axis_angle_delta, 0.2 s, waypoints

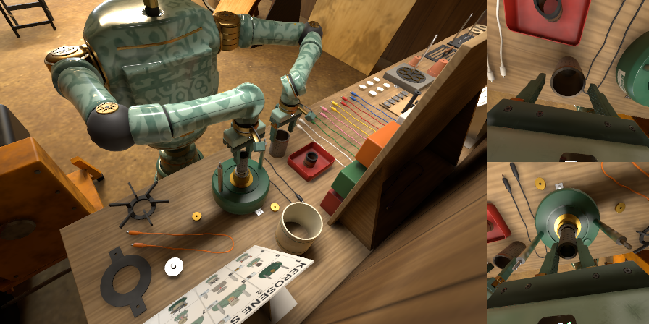R 422 51 182, 0 0 -100, -1 -100 0, 32. L 367 283 108, 1 0 -100, 0 -100 0, 82. Base. Camera 782 -257 746, -47 41 -78, 60 80 6

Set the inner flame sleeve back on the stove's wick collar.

right position: 0.0 -0.1 -0.5; rotation: 0.42 -0.88 0.23 0.1; gripper: 2.3
left position: 0.0 -0.1 -0.5
base: 0.0 0.0 0.0
